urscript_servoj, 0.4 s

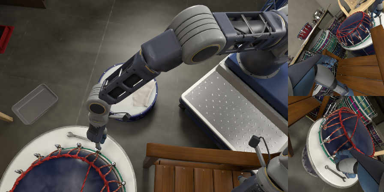R joints 19 65 -3 72 37 31 -73, 796 -316 520, -23 -10 -97, 90 37 -25, 0, tips 27 65 79, 26 92 102, 5 34 54, -8 31 50. L joints -17 20 -11 134 7 -10 1, 633 79 688, 0 0 -100, -100 0 0, 81, tips 13 10 103, 18 -89 104, 3 -89 105, -11 -90 102. Torso joints 278. Camera 823 -110 1306, -29 -26 -92, -76 65 5
servoj([0.3373, 1.1345, -0.0602, 1.2569, 0.6494, 0.5411, -1.2740]) # right
rq_move(255) # right
set_thumb([0.027, 0.065, 0.079]) # right
set_index([0.026, 0.092, 0.102]) # right
set_middle([0.005, 0.034, 0.054]) # right
set_ring([-0.008, 0.031, 0.050]) # right
servoj([-0.3003, 0.3409, -0.1900, 2.3456, 0.1249, -0.1803, 0.0120]) # left
rq_move(0) # left
set_thumb([0.013, 0.010, 0.103]) # left
set_index([0.018, -0.089, 0.104]) # left
set_middle([0.003, -0.089, 0.105]) # left
set_ring([-0.011, -0.090, 0.102]) # left
set_torso([0.278])

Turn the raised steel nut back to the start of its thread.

servoj([0.3413, 1.1636, -0.0764, 1.1868, 0.6361, 0.5835, -1.2525]) # right
set_thumb([0.028, 0.066, 0.079]) # right
set_index([0.024, 0.092, 0.102]) # right
